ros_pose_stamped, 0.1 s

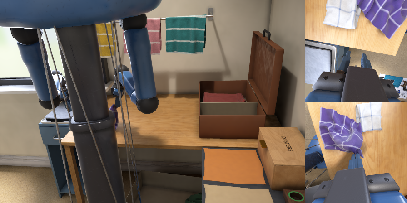R 365 -101 926, 26 20 -94, 93 -32 19, 1. L 510 194 881, -1 -22 -98, -94 33 -6, 35. Base. Camera -1080 -116 1516, 92 -12 -38, -16 -98 -8
right_pose: {position: {x: 0.3645, y: -0.1012, z: 0.9255}, orientation: {x: -0.796, y: -0.581, z: -0.168, w: 0.004}}
right_gripper: {position: 0.0014}
left_pose: {position: {x: 0.5095, y: 0.1937, z: 0.8813}, orientation: {x: 0.573, y: -0.812, z: 0.088, w: 0.068}}
left_gripper: {position: 0.0347}
base: {forward: 0.0000, left: 0.0000, turn_left: 0.000}

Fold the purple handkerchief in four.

right_pose: {position: {x: 0.3566, y: -0.1200, z: 0.9342}, orientation: {x: -0.794, y: -0.580, z: -0.181, w: 0.005}}
right_gripper: {position: 0.0020}
left_pose: {position: {x: 0.5096, y: 0.1937, z: 0.8813}, orientation: {x: 0.574, y: -0.812, z: 0.088, w: 0.067}}
base: {forward: 0.0000, left: 0.0001, turn_left: 0.000}
